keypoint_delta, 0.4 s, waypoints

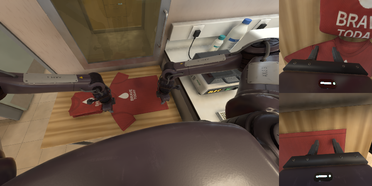R 163 619 314, 6 100 0, 18 -1 -98, 46. L -197 618 250, 0 100 0, -18 0 98, 46. Base. Camera 643, 0 86 51, 100 0 0

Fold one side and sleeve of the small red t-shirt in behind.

R500504500500500500500500500 L500504500500500500500500500 B499500500
